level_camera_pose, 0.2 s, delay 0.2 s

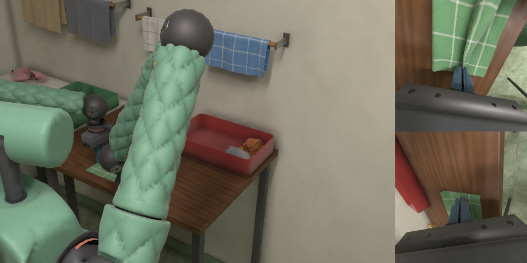R -163 876 1238, 35 78 52, -43 63 -65, 2. L -338 883 1388, 0 100 0, -56 0 -83, 2. Camera 903, 1 48 88, 100 -2 0
R459719559535578552457563435002 L415721597500600500444500417002

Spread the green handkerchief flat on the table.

R458720558536577553457564436003 L415722596500600500444500417003
